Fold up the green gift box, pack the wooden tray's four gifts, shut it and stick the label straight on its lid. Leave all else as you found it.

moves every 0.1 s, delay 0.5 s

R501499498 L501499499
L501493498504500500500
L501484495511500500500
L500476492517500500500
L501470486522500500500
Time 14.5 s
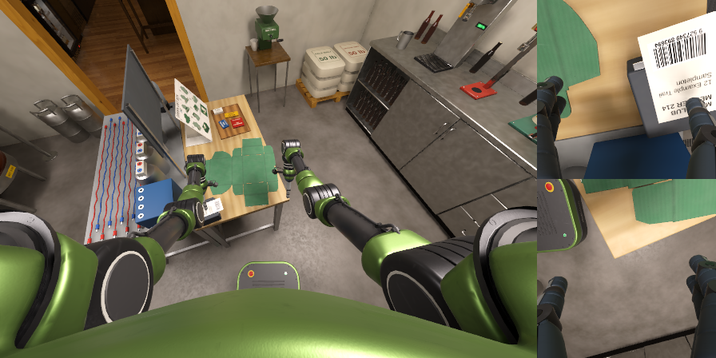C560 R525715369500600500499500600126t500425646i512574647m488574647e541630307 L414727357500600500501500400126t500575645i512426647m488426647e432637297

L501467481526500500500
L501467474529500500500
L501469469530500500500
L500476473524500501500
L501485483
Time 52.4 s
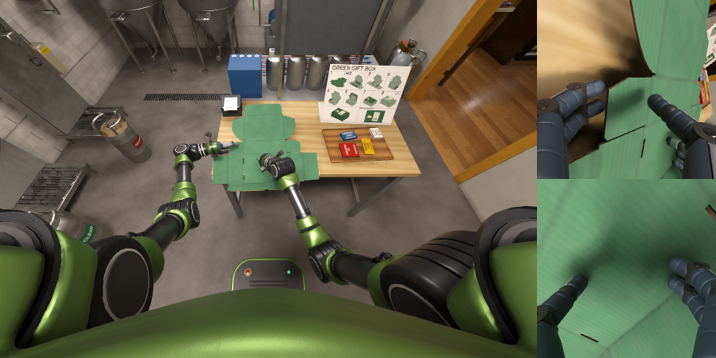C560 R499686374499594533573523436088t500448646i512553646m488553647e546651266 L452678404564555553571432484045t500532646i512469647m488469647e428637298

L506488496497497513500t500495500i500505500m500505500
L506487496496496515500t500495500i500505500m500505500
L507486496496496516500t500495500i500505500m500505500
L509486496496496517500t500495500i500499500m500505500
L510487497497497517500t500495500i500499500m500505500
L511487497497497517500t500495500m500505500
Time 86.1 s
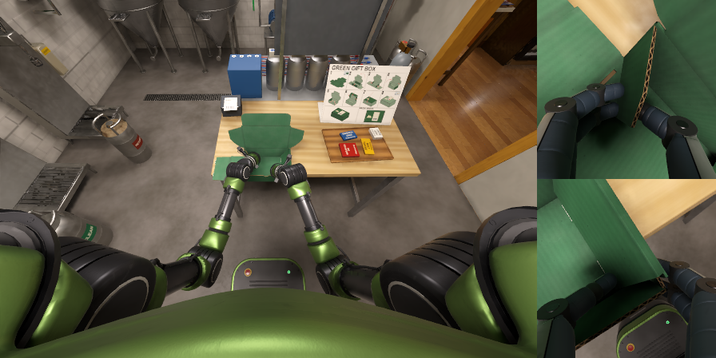C559 R519682363524590537588495453039t500479644i512535647m488535647e551652256 L476686388488581557576471558000t500503643i512490644m488486643e447651263

R502494503496499503500t500487498i500498499m500498499
R501495504496499503500t500494499i500498500m500497500
R501495504496498503500t500500501
R501496504497498503500t500504501
R500498503498499503500t500507502
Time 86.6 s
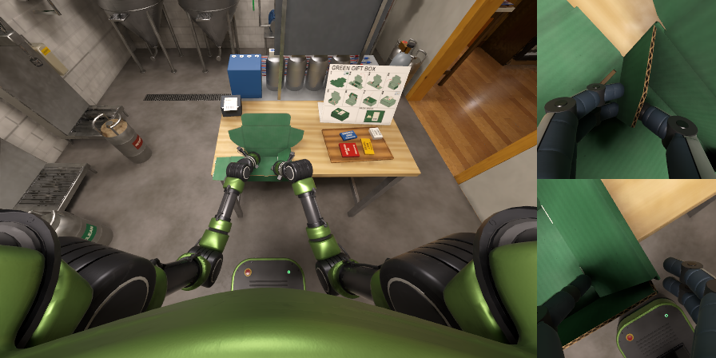C559 R520680363518593533590498456084t500446644i512547647m488548647e551652258 L476686388488581557576471558000t500503643i512490644m488486643e447651263

R500499503t500509502
R500500502499500501500t500510502
R500500501t500510501
Rt500508500
Rt500507500
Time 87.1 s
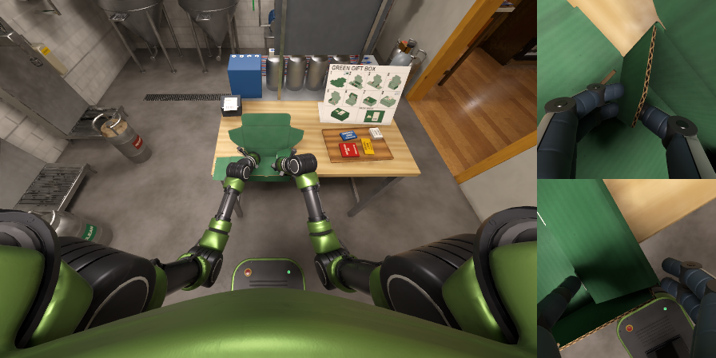C559 R521678364514595529591500458085t500443644i512545647m488545647e550652262 L476686388488581557576471558000t500503643i512490644m488486643e447651263

hold
Rt500504500
hold
hold
R501500503501500498500
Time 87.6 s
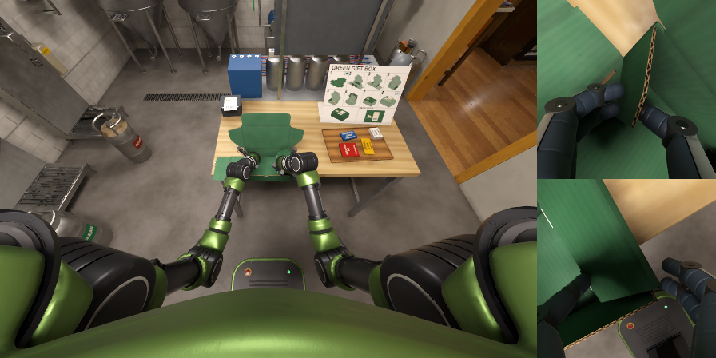C559 R520678365513595528591500458075t500453646i512545647m488545647e550652263 L476686388488581557576471558000t500503643i512490644m488486643e447651263

R502500508501499497500
R502500517501499496500
R502500526501499496500t500501500
R501500533502500496500
R500500536502500496500t500499500
R500499536502500496500
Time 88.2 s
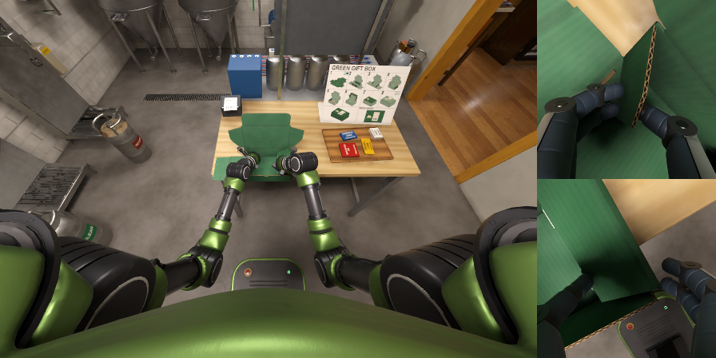C559 R521678366514595529591499458072t500456645i512545647m488545647e550652263 L476686388488581557576471558000t500503643i512490644m488486643e447651263

R499499534502500496500t500499500
R499499527502500497500t500499500
R499500519502500497500t500499500
R500500511t500499500
Rt500499500
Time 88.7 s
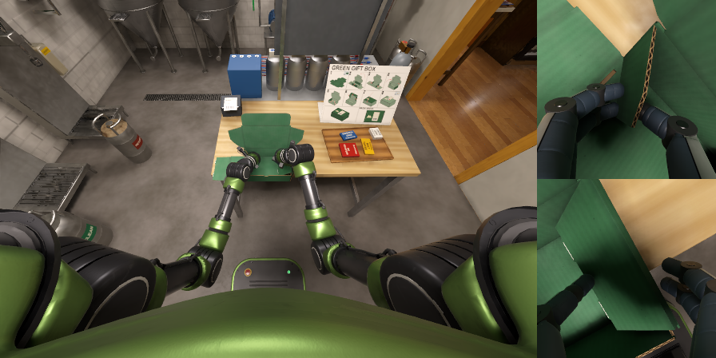C559 R521678378519593531591495459072t500456645i512545647m488545647e547649274 L476686388488581557576471558000t500503643i512490644m488486643e447651263

R500500502501500500500t500499500
hold
hold
hold
R498501501501497500500t500505500i500495500m500495500 Li500505498m500516496
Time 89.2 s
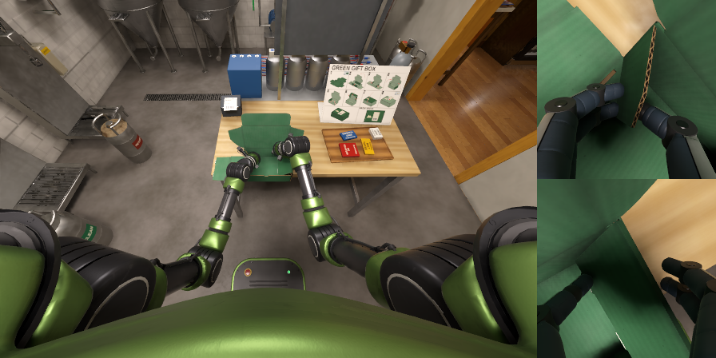C559 R521677386522592532591493459074t500454645i512545647m488545647e546647280 L476686388488581557576471558000t500503643i512490644m488486643e447651263

R496503503502494499500
R495505504503490498500t500505500i500495500
R496506505504487498500t500505500i500495500m500495500
R497507505505484498500t500505500i500495500m500495500
R498507506506483499500t500505500i500495500m500495500
R499508506506482499500t500499500i500495500m500500499
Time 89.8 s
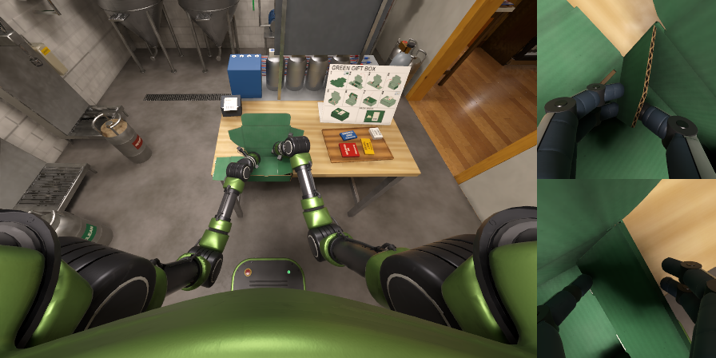C559 R521677386522592533591493459073t500455645i512545647m488544647e546647280 L476686388488581557576471558000t500503643i512489644m488486643e447651263

R501508506506482499500i500495500m500501500
R503509505504482499500i500495500
R504509504502484500500t500501500i500499500m500499500
R504509503501489500500t500512499i500494499m500491499
R504509502t500517497i500490498m500487498
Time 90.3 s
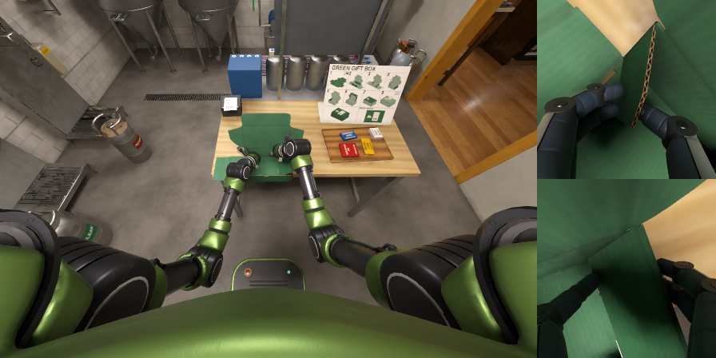C559 R519680388517589542597493476058t500463645i512537647m488538647e547647279 L476686388488581557576471558000t500503643i512489644m488486643e447651263

R504509502500498501500t500510499i500494499m500493499
R504508502t500508499i500490499m500493500
R504506502t500508499i500489498m500494499
R504504501t500509498i500489498m500493499
R504503501t500511498i500489498m500493499
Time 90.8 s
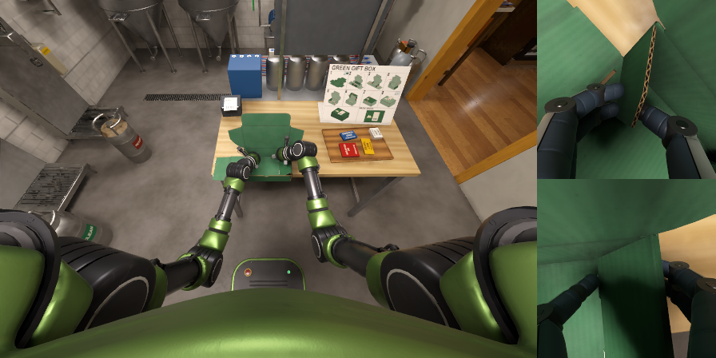C559 R520683391507586550600493499054t500463645i512533647m488536647e548648279 L476686388488581557576471558000t500503643i512489644m488486643e447651263

R505502501t500512498
R505502501t500513497i500490498m500494499
R505502501t500514497i500490498
R505502501t500516496i500490498m500495499
R505502501m500495499
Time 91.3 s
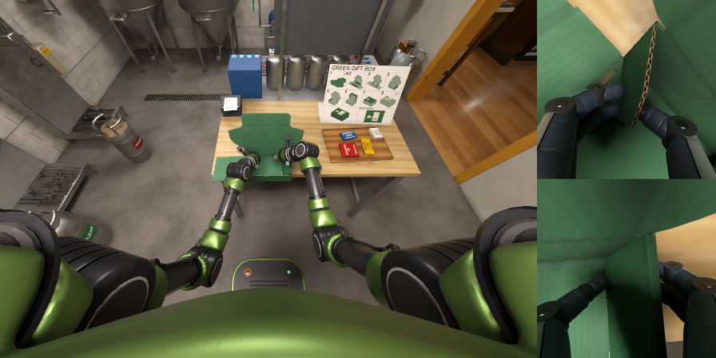C559 R522685391505586550600494501036t500472644i512525645m488525645e549648279 L476686388488581557576471558000t500503643i512489644m488486643e448651263

Rt500518495i500490498m500494499
Rm500494498
Rt500520494i500490497
Ri500489497m500494498
Rt500521493m500493498
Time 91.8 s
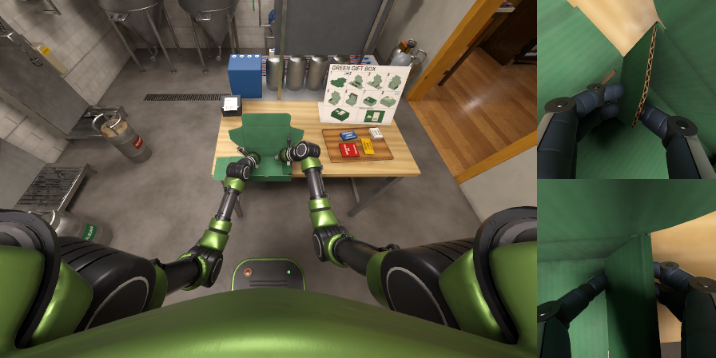C559 R522685391504586550600494501033t500472644i512523645m488522645e550648279 L476686388488581557576470558000t500503643i512489644m488486643e448651263

Rt500522493i500488497
Rm500492498
Rt500523492i500487496
Rt500524491m500491497
hold
Ri500487496
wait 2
R503501500500501501500 L499503500
R502501500500501502500 L499499500
R503500500500501504500 L499498501497499500500
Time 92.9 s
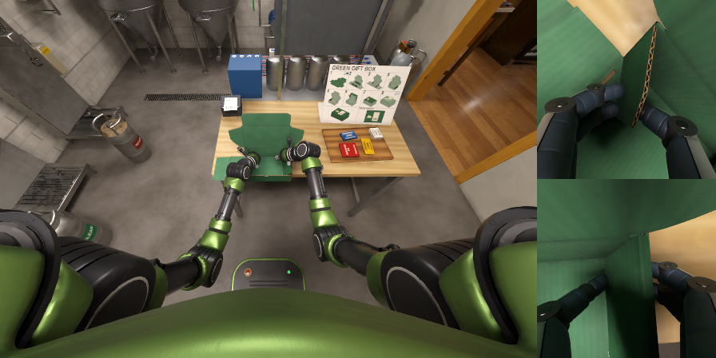C559 R523686391504586550600494501031t500473644i512521645m488520645e550648279 L476686388488581557576470558000t500503643i512489644m488486643e448651263

R503500500500501507500 L499497501495499500500t500480488m500517494
R503500500500500509500 L499497501
R503499499500500510500 Lm500519493
R502500499500500508500t500523492i500485496m500488497
R502500499
R501500499499500501500
R501501499499500499500
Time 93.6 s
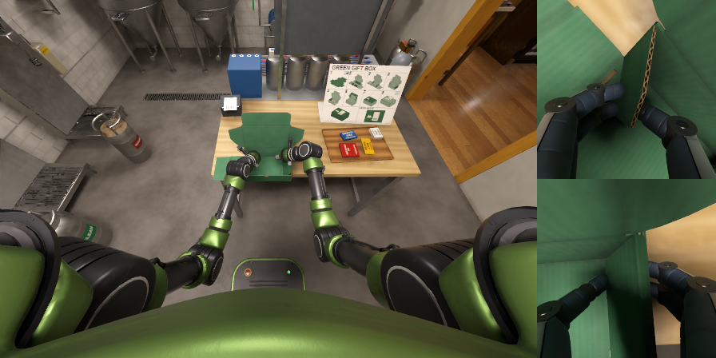C560 R523685391499586550600501501030t500474644i512521645m488521645e551648277 L476686388488584553576473560000t500503643i512489644m488486644e448651264

R500501499500500497500t500523492m500487496
R500501499500501495500
R501501499500501494500
R501501499500500493500
R502502499500500493500
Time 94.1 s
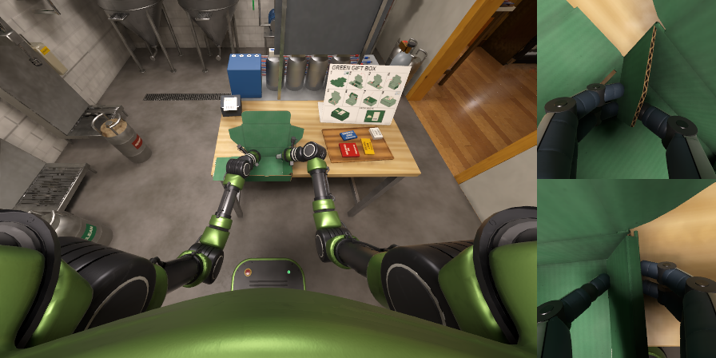C560 R523685391494586550600507501028t500475644i512520645m488521645e551648278 L476686388488584552576474560000t500503643i512489644m488486644e448651264

R502502499500500493500
R503501499500500494500
hold
hold
Rt500521492i500483494m500487495 Li500504499m500520492
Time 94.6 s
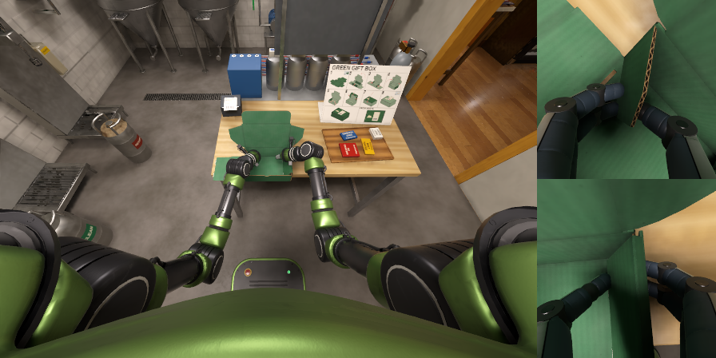C560 R523685391500586550600499501027t500477644i512521646m488521645e550648278 L476686388488584552576474560000t500503643i512490644m488486644e448651264

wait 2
R502501499504500499500t500516495i500488497m500491497
R501501500509499500500t500512497i500491498m500493498
R501500499514499500500t500509498i500493498m500495498
R501499498517499501500t500508498i500494498m500496498
R501498498518499501500t500507499m500497499
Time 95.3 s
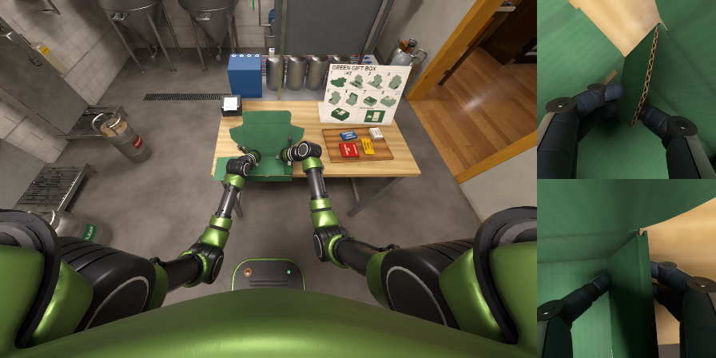C560 R523685391504586551600495501027t500477644i512521646m488521645e550648278 L476686388488584552576474560000t500503644i512490644m488486644e448651264

R501497498518499501500t500506499i500495498m500498499
R502498498518500500500t500506499
R502500498516500500500t500506499i500496499m500499500
R502503498512500499500t500506499i500497499
R501506498
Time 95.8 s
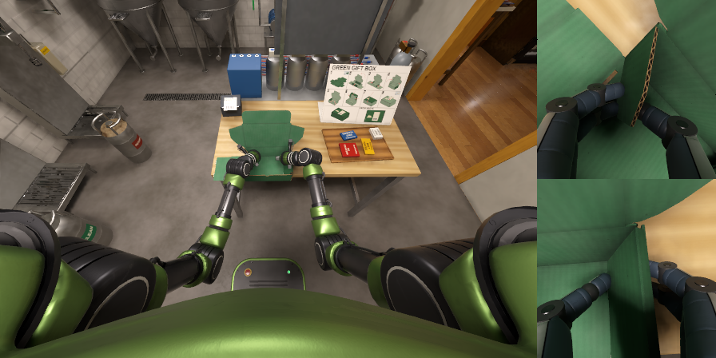C560 R523685391502576565600497501029t500476644i512522646m488522645e551650270 L476686388488584553576474560000t500503644i512490644m488486644e448651264

R501508499t500506498
R501510499501500500500m500499500
R502511499t500505499
R503512498
Rm500499500
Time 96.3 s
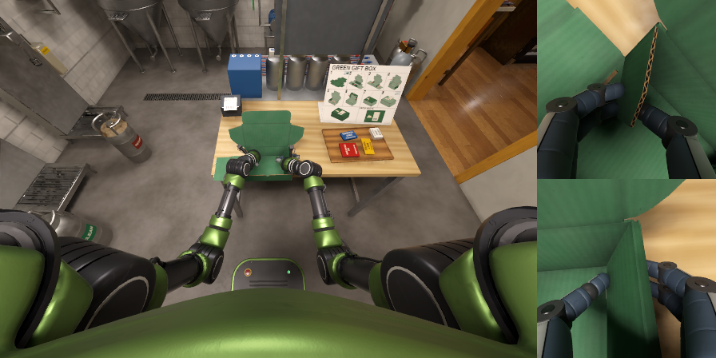C560 R523685391501562578600497501030t500474645i512522646m488522645e552652262 L476686388488584553576474560000t500503644i512490644m488486644e448651264

R503511498
hold
hold
hold
R502508501501498500500t500510497i500492498m500495499
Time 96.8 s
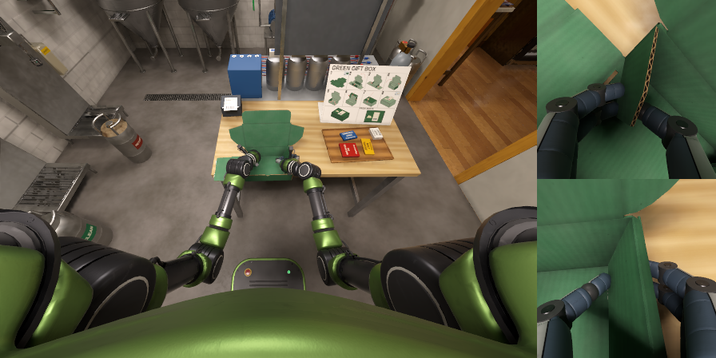C559 R524686392502562578600496501029t500476644i512522646m488522646e552652263 L476686388488584553576474560000t500503644i512490644m488486644e448651265

R501507502501496500500t500518494i500486496m500489497
R502505503t500522491i500483494m500486495 Lt500481488i500503499m500521491
R502504502t500522492i500482494m500485495
R502502501t500521492i500481494m500485495
R502501500501498500500i500482494
R502501499
R503500499501498499500
R503499499
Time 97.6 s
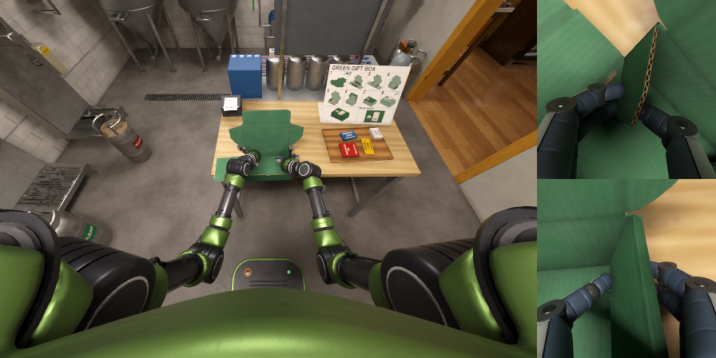C559 R523686393501562578600496502025t500478643i512521646m488520645e552651264 L476686388488584552576474560000t500503644i512490644m488486644e448651265

R503499498501499499500
R503498498501499499500
hold
R502498498
R502498499
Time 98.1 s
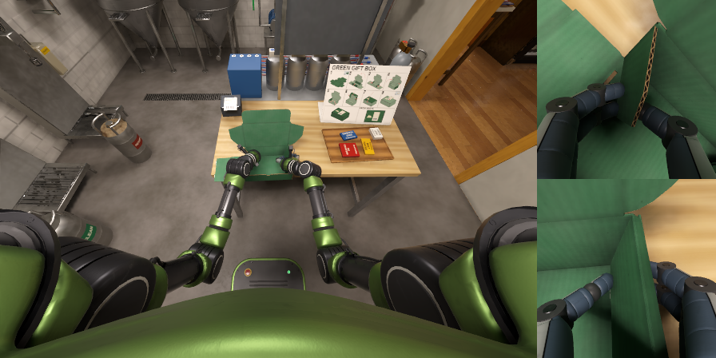C560 R524686393501562578600495503024t500479644i512520646m488520645e552651264 L476686388488584552576474560000t500503644i512490644m488486644e448651265

R502497499
hold
hold
hold
R501498499500499500500
R500498499500500500500
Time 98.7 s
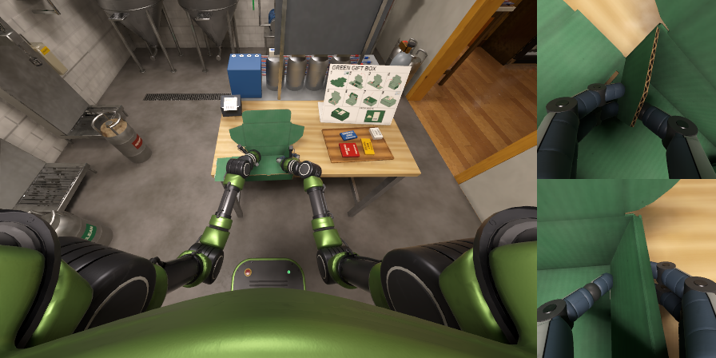C560 R524686393502562579600493502024t500479644i512520646m488519645e552651263 L476685388488584553576474560000t500503644i512490644m488486644e448651264

hold
hold
hold
hold
Rt500510501
hold
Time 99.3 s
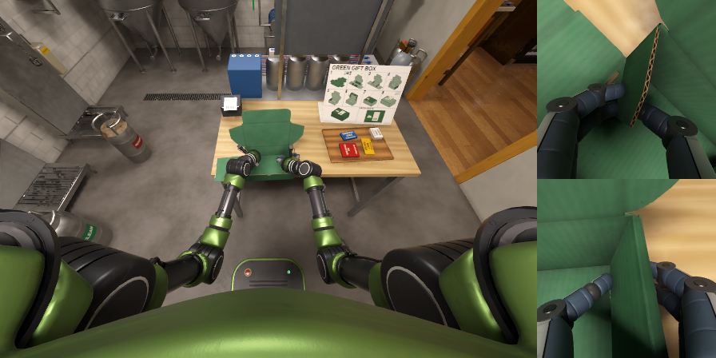C560 R524685393503562579600493502024t500479644i512520646m488519645e552651263 L476685388488584553576474560000t500503644i512490644m488486644e448651264

Rt500511500
Rt500513498m500487495
Lt500481489i500502500
hold
Rt500513497
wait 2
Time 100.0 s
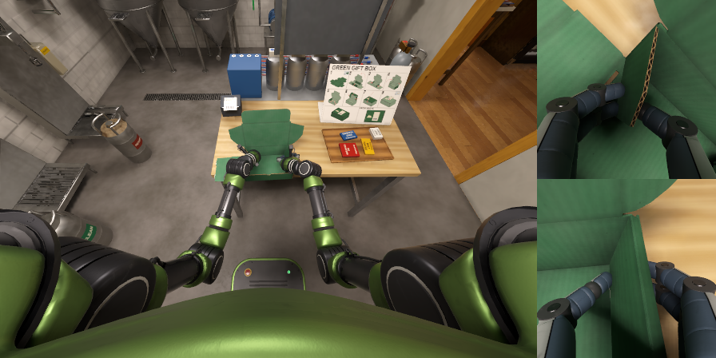C560 R524685393502562579600494502025t500477647i512519646m488519645e552651263 L476685388488584553576474560000t500503644i512490644m488486644e448651264

R500501500t500513495i500494498m500496499 L504499501503500500500t500490495i500501499m500511496
R500502500500500500500t500522491i500487496m500489497 L509497502505501500500t500499500i500501500m500501500
R500503499t500529486i500480492m500482493 L510494502503505501500t500501500i500498500m500499500
Rt500527488 L508491499500510503500t500502499i500497500m500497500
R500502499t500525489i500478492m500480493 L507488497498516506500t500503499i500496500m500496500
Rt500522491i500480493m500482494 L506487495497521508500t500513500i500492500m500491501
Rt500524489i500478492m500481493 L507488495497525510500t500523501i500481501m500482502
L508490496497527512500t500525501i500474500m500477502
L511493499499527512500t500519501i500473499m500484501
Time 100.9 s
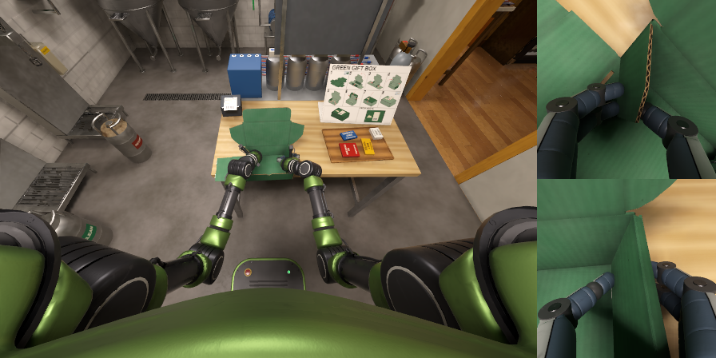C560 R524686393502562578600494503023t500480646i512521647m488520646e552651264 L478685388488582555577472558001t500505645i512489645m488486644e448651264

L513496501501527512500i500487500m500493501
L514500505502523511500i500500501m500500501
L514501509504519510500t500502500i500508501m500502500
L513502512504513507500i500509501m500503500
L512502513504509504500i500508500
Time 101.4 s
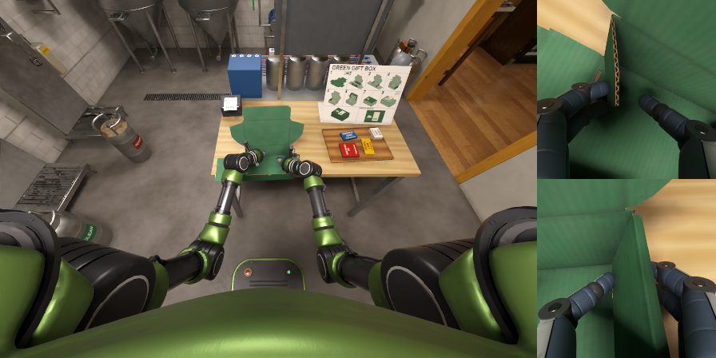C560 R524686393502562578600494502022t500481645i512521647m488520646e552651264 L481681387494583555593484534039t500526645i512470646m488469646e448650267

R499501499 L510501510
L508500505i500505500
L509499495499497500500i500504500
L511497485498494500500
L511490475496494500500
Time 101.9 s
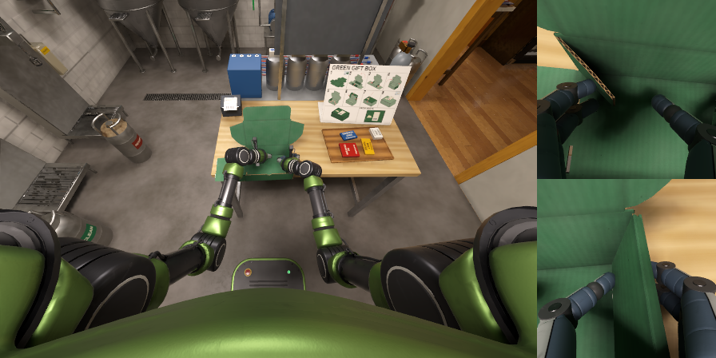C560 R524686393502562578600494502022t500481645i512521647m488520646e552651264 L487680390499581559600499502057t500536645i512462647m488463647e450648274

L509481469495496500500i500500499
L501467466495498499500
L492458465495499499500i500499500
Rt500523490i500478491m500480492 L479459464496500500500i500497500
L470468464497500500500
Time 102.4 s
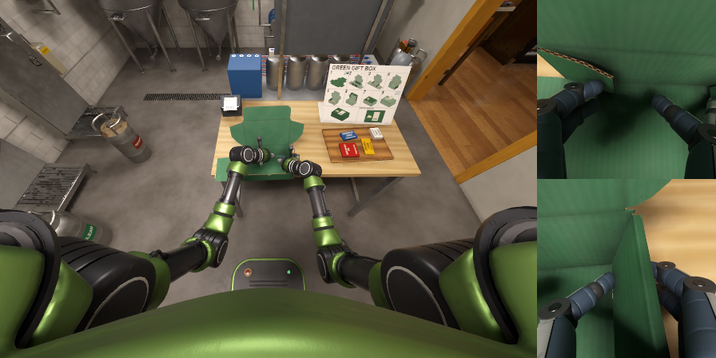C560 R524686393502562578600494502022t500481645i512521647m488520646e552651264 L491681390499580559600500502054t500536645i512467647m488464647e451648274

L474481473i500498500
L484491485
hold
hold
L499499499
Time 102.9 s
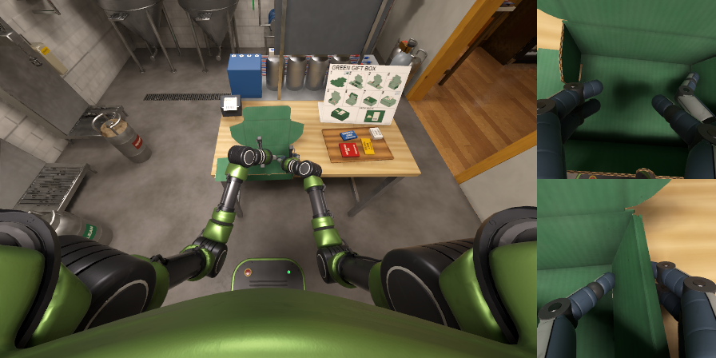C560 R524686393502562578600494502022t500481645i512521647m488520646e552651264 L490668377497584554600500505054t500536645i512467646m488464647e450650268

hold
L490499494
L473500486
L457500478
L448500472
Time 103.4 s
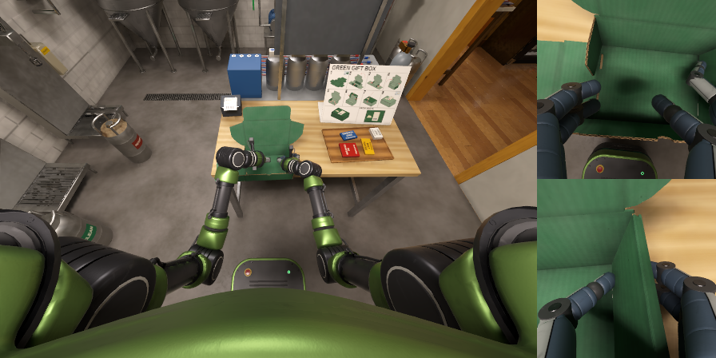C560 R524686393502562578600494502022t500481645i512520647m488520646e552651264 L484664371497585553600500505055t500536645i512465646m488464647e448651264

L447503470
L449508468
L452514466
L455519464
L462529472
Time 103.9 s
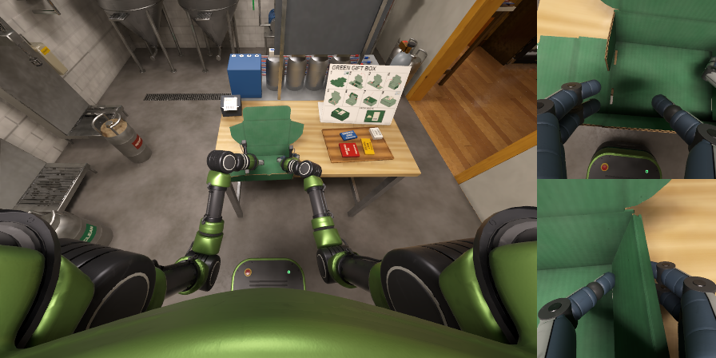C560 R524686393502562578600494502022t500481645i512520647m488520646e552651264 L473664365497585553600500505055t500536645i512465646m488464647e445652257

L470541486
Rt500522491 L480540503
L488526516
L495509524498500501500
L499498529496499500500
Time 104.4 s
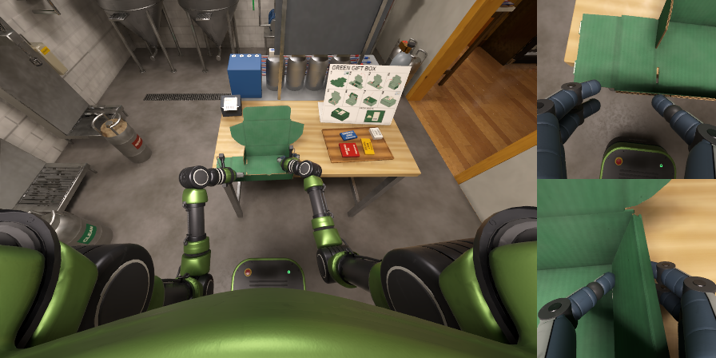C560 R524686393502562578600494502022t500481645i512520647m488520646e552651264 L453670352498585553600499505055t500536645i512465646m488464647e444653241

L504494531494500500500
L509494532493500500500
L515494530492500500500
L520495527490500499500
Ri500477490m500480491 L525495523488500499500
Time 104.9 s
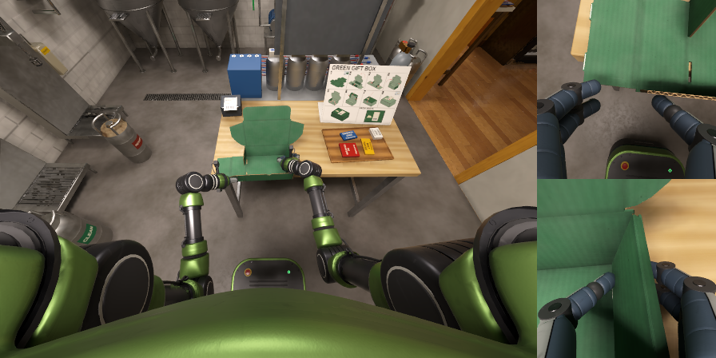C560 R524686393502562578600494502022t500481645i512520647m488520646e552651264 L448680356497585552600500505055t500536645i512465646m488464647e444653242

L529496518486500499500t500501500
L533497511484499499500
L534498504483499499500
L533499497484500499500
L531500490486500499500
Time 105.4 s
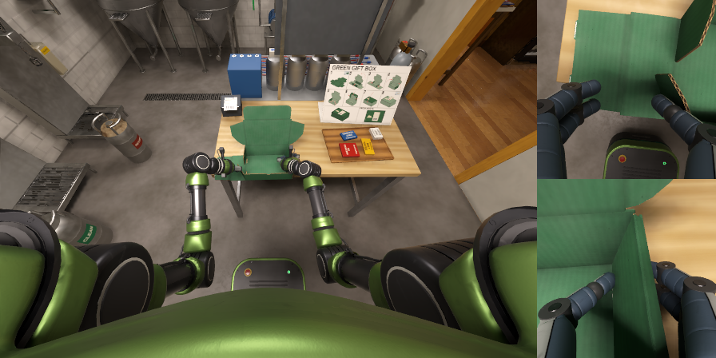C560 R524686393503562578600494501022t500481645i512521647m488520646e552651264 L453678368498591542600500505054t500536645i512465646m488464647e443652260

L527501485488500499500
L523502482491500500500
L517502482493500500500t500502501
L511502485
L507501489t500501500
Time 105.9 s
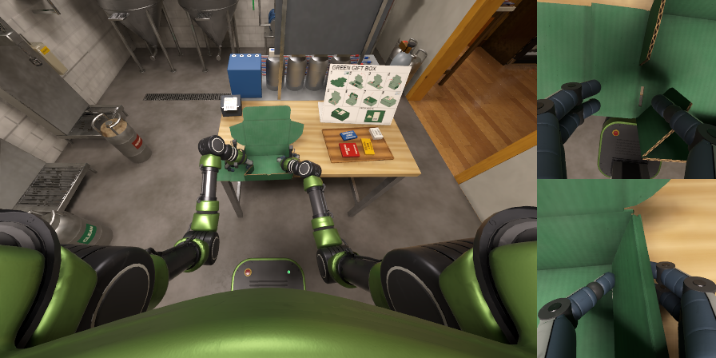C560 R524686393502562578600494502022t500481645i512520646m488519645e552651264 L466677371499598521600500506055t500536645i512465646m488464647e445648275

L504501493
L497493501501500500500
L488480512504500500500
Rt500522492 L480465517508500500500
L477455514510500500500
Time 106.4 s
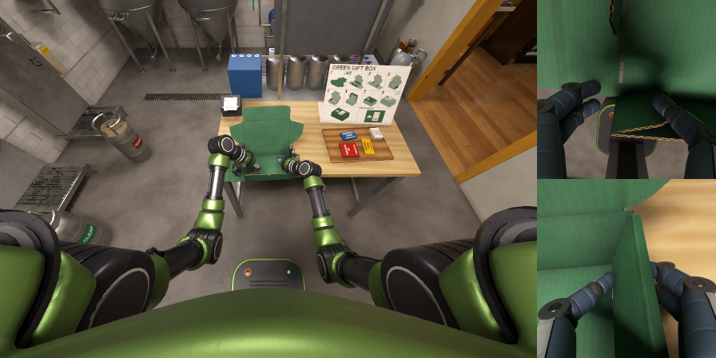C560 R524686393502562578600494502022t500481645i512520646m488519645e552651264 L474678364499600509600500506056t500538646i512465646m488464647e447648276

L480459508509500500500t500499500
L487473503
L494487500
hold
hold
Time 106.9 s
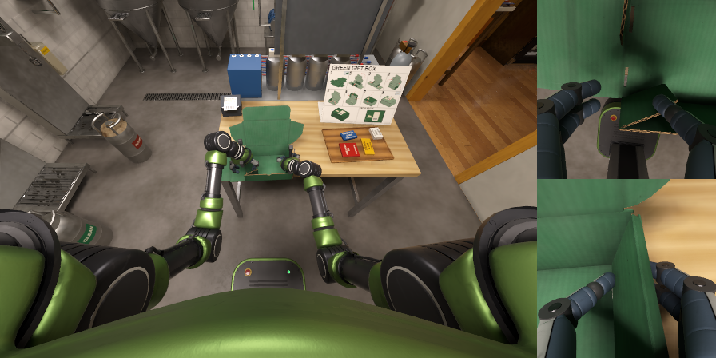C560 R524686393502562578600494502022t500480646i512520646m488519645e552651264 L469670368499599516600500506056t500538646i512465646m488464647e446647278

hold
hold
hold
hold
Lt500510501i500489502m500490501
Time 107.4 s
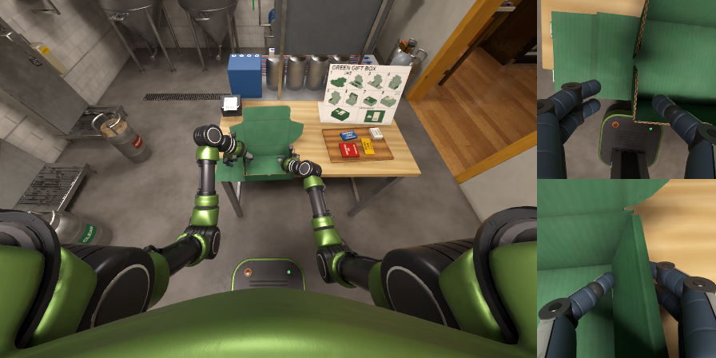C560 R524686393502562578600494502022t500480646i512520646m488519645e552651264 L466663369499598521600500506055t500537646i512465646m488464647e445647279

Lt500533499i500469500m500471499
Lt500553489i500450492m500453493
Lt500551483i500452486m500445481
Lt500536481i500461481m500460481
Lt500518488
hold
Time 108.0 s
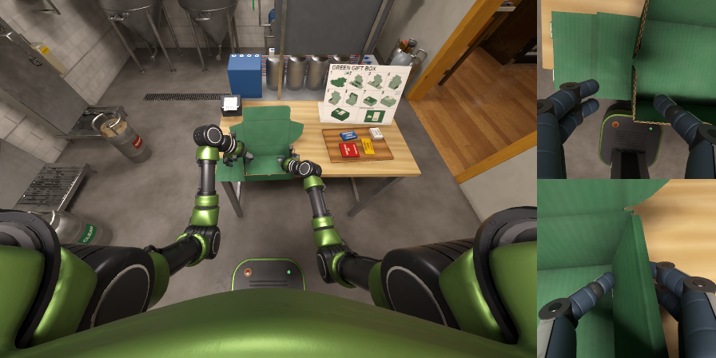C560 R524686393502562578600494502022t500480646i512520646m488519645e552651264 L466663369499598521600500506066t500542646i512459648m488459648e445647279

Lm500496497
L499500499499499499500
L495504499496492494500
L490509498491485488500
L484512497488479483500
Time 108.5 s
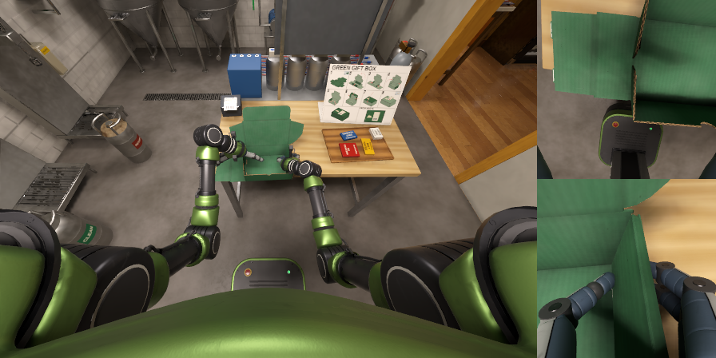C560 R524686393502562578600494502022t500480646i512520646m488519645e552651264 L466663369499598521600500506126t500602627i512399630m488402631e445647279

L481512497486477480500
L478511497486476479500
L476510498486476479500
Rt500521492i500477490m500479491 L475509499486476479500
L475508500485476479500
